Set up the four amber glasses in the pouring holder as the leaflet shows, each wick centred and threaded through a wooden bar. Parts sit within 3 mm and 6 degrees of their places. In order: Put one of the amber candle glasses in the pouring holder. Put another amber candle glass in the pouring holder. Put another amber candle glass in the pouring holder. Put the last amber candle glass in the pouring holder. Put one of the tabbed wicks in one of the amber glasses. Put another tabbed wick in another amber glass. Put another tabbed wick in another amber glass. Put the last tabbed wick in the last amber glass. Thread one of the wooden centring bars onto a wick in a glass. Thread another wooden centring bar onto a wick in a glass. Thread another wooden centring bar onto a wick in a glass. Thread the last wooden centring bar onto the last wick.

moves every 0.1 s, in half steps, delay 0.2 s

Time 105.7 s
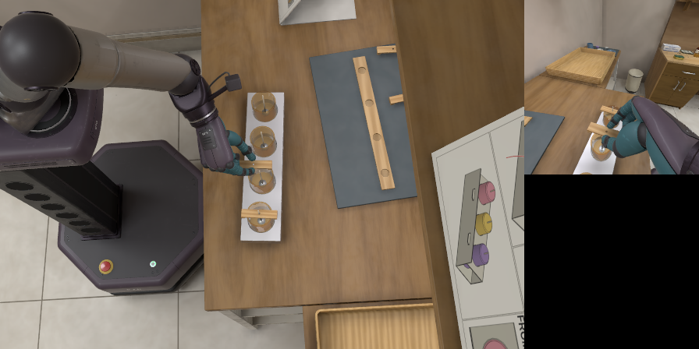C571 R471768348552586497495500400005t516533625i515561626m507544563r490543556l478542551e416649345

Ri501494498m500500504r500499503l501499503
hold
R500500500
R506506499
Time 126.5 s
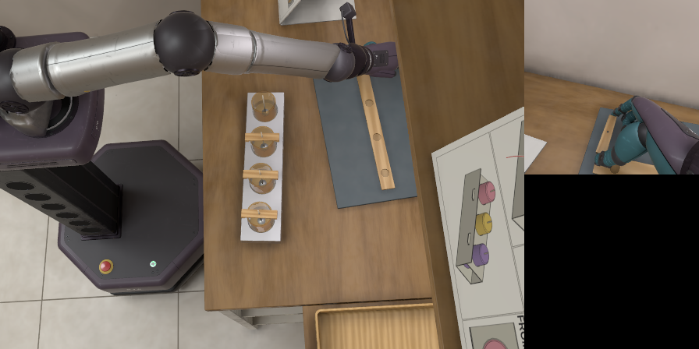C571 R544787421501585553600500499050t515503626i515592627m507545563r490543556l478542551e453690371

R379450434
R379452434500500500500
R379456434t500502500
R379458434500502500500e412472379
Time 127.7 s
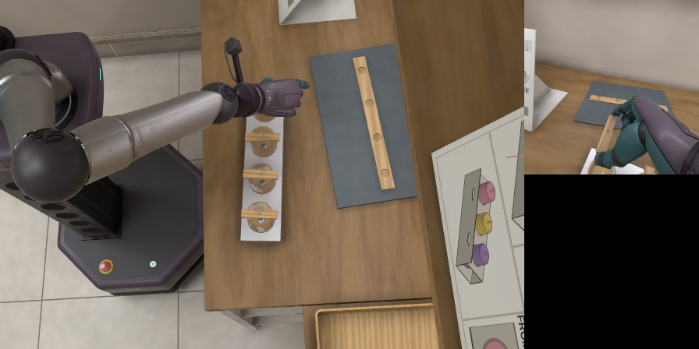C571 R489768391502585552600499496050t515504625i515592627m507545563r490543556l478542551e413671315

R458506483
hold
hold
hold
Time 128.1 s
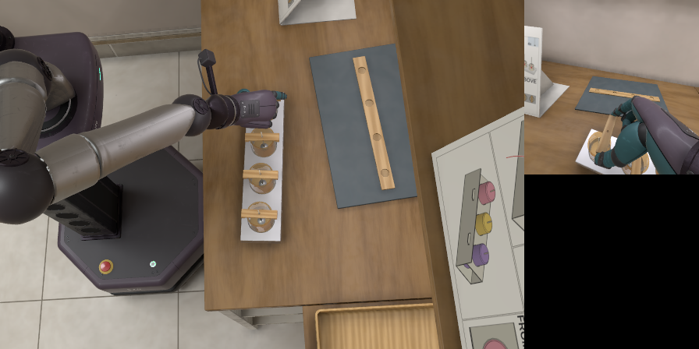C571 R478768386503585552600500495050t515504625i515592627m507545563r490543556l478542551e402671308

hold
R498506510
R498512519
R497518526
R497522526
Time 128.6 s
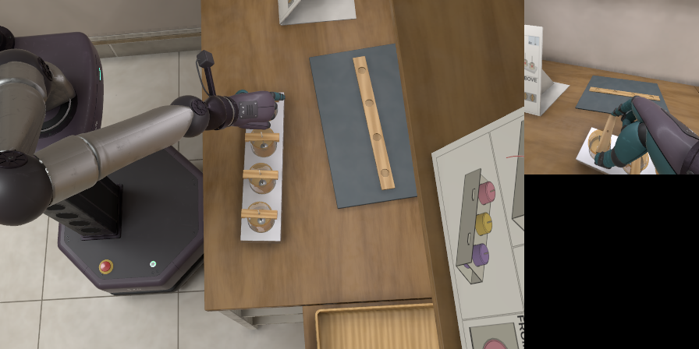C571 R478769386502585552600500496050t515504625i515592627m507545563r490543556l478542551e401671307

R498528519500502500500
R497532513
R498534505
R497534504
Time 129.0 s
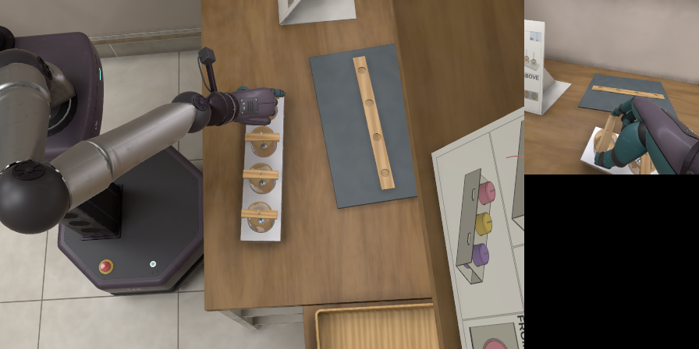C571 R478772390502585553600500495050t515504625i515592627m507545563r490543556l478542551e405677305

R498536501
R498534501i500499500
R497532499
R497524499
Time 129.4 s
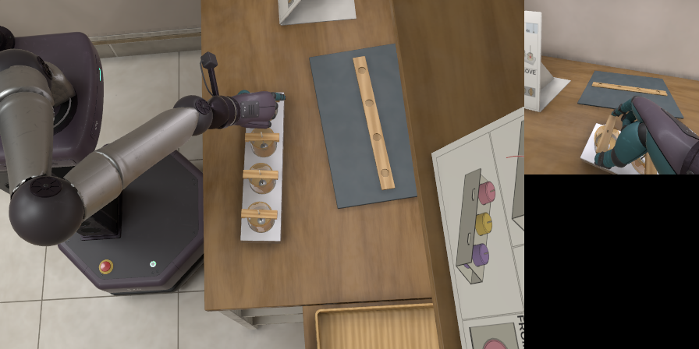C571 R478778390502585553600500495050t515504625i515592627m507545563r490543556l478542551e407684303

R497516499
hold
hold
Rt500504501
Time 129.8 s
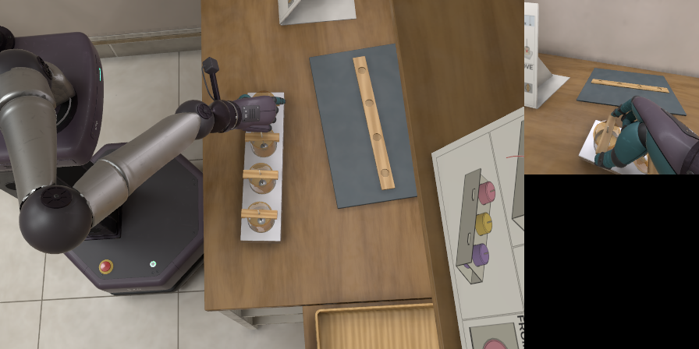C571 R478782390502585553600500495050t515503625i515591628m507545563r490543556l478542551e409690301

hold
hold
hold
hold
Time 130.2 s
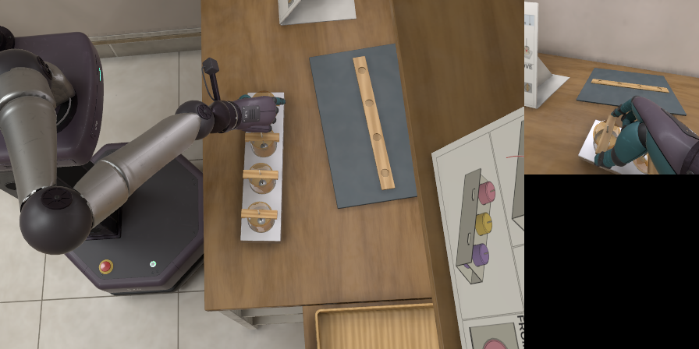C571 R478782390503585553600500495050t515503626i515591628m507545563r490543556l478542551e409690301

hold
R498498501
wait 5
R499500503
hold
hold
hold
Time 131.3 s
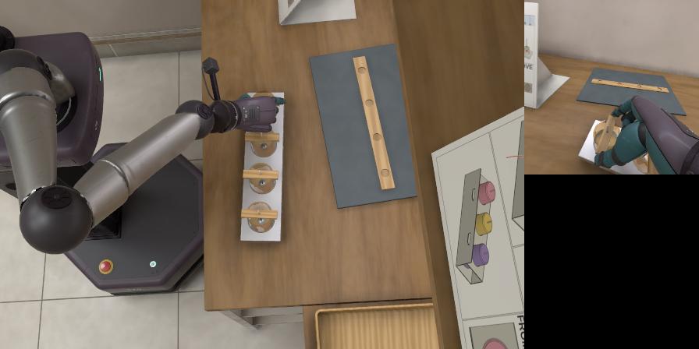C571 R478782390503585553600500495050t515503626i515591628m507545563r490543556l478542551e409690301

R496472502
R496446500t500501500e481440516
R487424500499506498500t500499500i500501500e469418523
R477418498498516501500t500497500i500503499e461416524
R469424500496528502500t500495500i500504499e462426522
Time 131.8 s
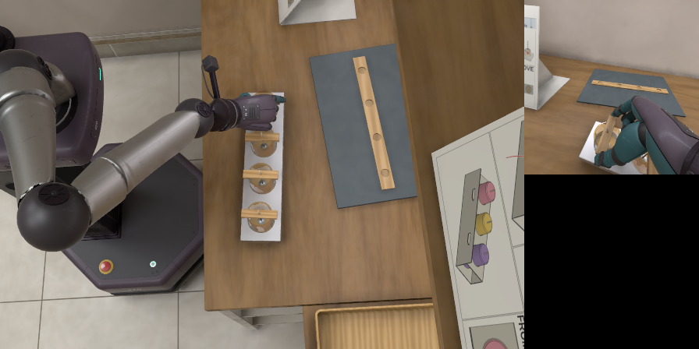C571 R478779390503585553600500495050t515503626i515591628m507545563r490543556l478542551e408687302

R463432498495536503500e466438522
R461442498495542503500t500493498i500508498m500499504r500498502l500499501e473446523
R458448497494546501500t500493498i500511497m500498507r500497504l500498505
R458452497494548501500t500493498i500511497m500498508r500498506l500499504
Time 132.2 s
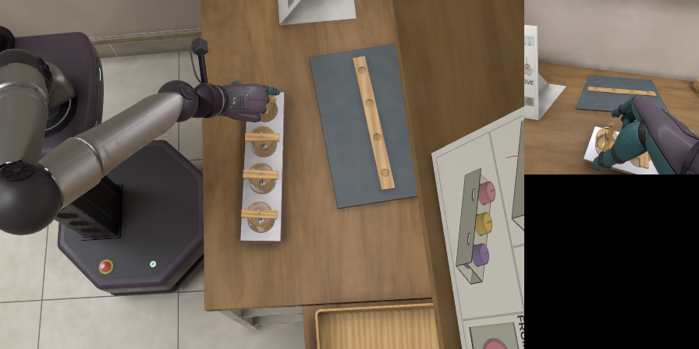C571 R474767390508586551599501483056t515497626i515591628m507545563r490543556l478542551e402675305

R458452497494548501500t500495498i500510497m500500506l500499503
R456450498495548503500t500497499m500501505r500500502l501498503
R453446497495546503500i500506498r500500502l501499503
R453446497495536503500r500500502e466434548
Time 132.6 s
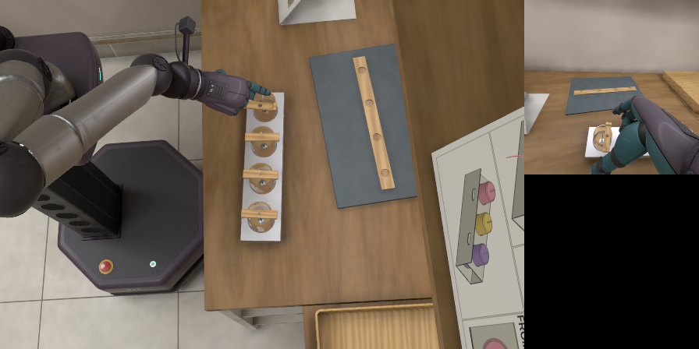C571 R469759389520587544591501459066t515490624i515600626m507543571r490540561l478540555e400666310

R457448495496524500500t500499500r500500502
R469462496r500500502l500500502
R481478498498506501500r500500502
R491492500
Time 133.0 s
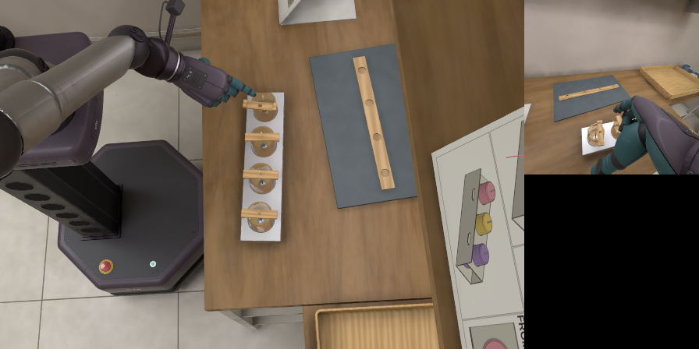C571 R462751388527589537580500440070t515488623i515603625m507544574r490540564l479539558e395656318

hold
hold
hold
hold
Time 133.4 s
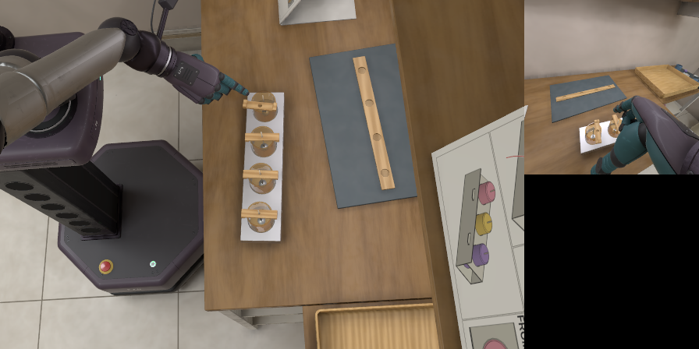C571 R460748388528589536579500438071t515488623i515603625m507544574r490540566l478539560e392653319

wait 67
R500500500t500503501i500499501
R507504496500498500500t500508502i500497501
R517512494500494500500t500512503i500492502m500500498r500500498l501501498
R529528490498484501500t500504501i500496501m499500500r500500501l501500500
R539546489498472501500t500505501i500494501m500500499r500500499l500500499
R541556488496462502500t500497499i500503499m500500501r500500501l500500501
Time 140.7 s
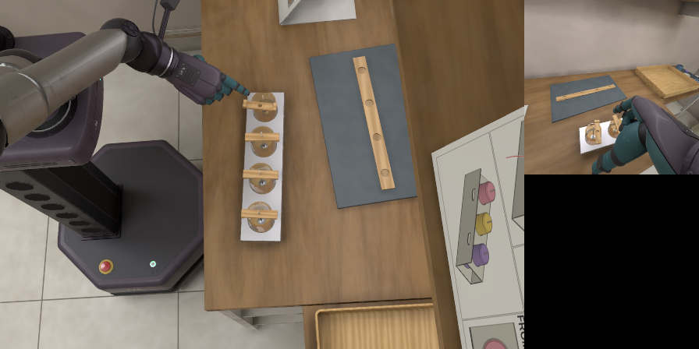C571 R461749388528589536579500439062t515495625i515600626m507544574r490540565l479539559e393654319

R539560489496458502500m500500501
R537560488496456500500
R535562489496454500500e524556463
R536566491496454500500e528556468
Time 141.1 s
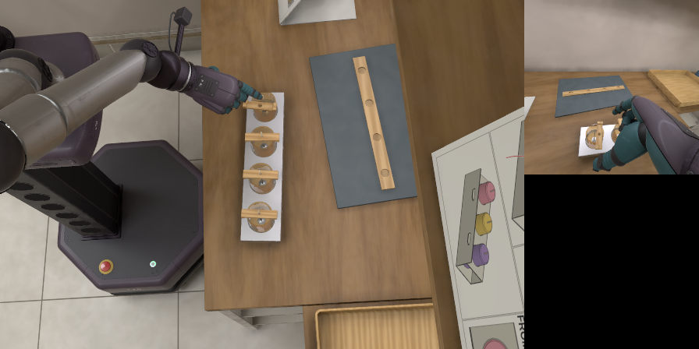C571 R468758386519590539590500456061t515495625i515599625m506544574r490540566l479539560e397663312

R537568493496458500500e535556476
R531564495496470502500e537556479
R524554499498482501500e536554482
R513536500e525540487
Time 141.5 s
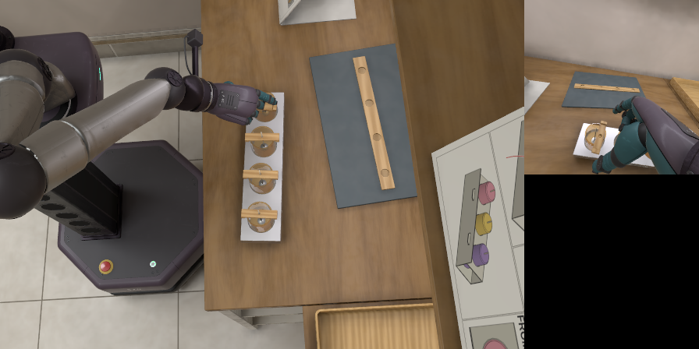C571 R473767385510591540597500476063t515494624i515600625m506544574r490540566l479539560e401669308

hold
hold
hold
hold
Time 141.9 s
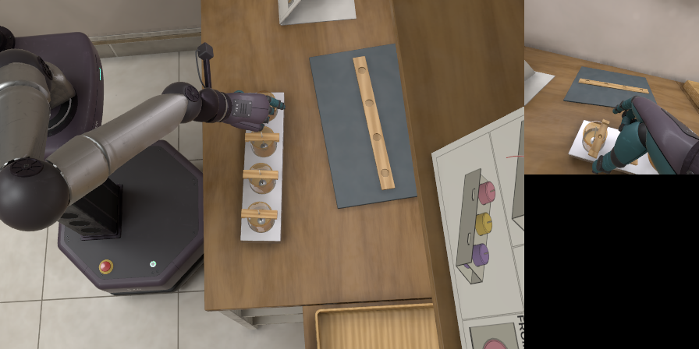C571 R476774385506591540599500484063t515494624i515600625m506544574r490540566l479539560e405676306

R500516509
R499532516
R501542520
R501540520
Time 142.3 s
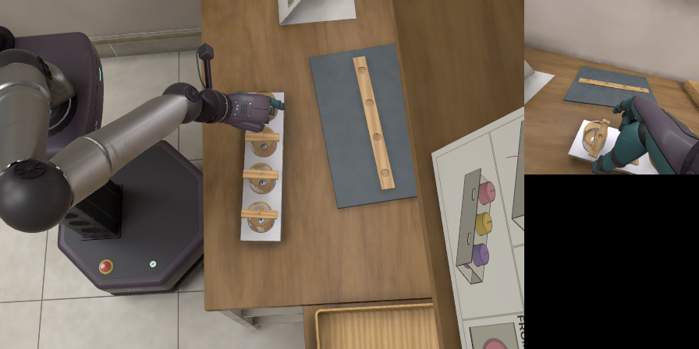C571 R476776386506591540599500484063t515494624i515600625m506544574r490540566l479539560e407679305

R500526513
hold
R497504504
hold
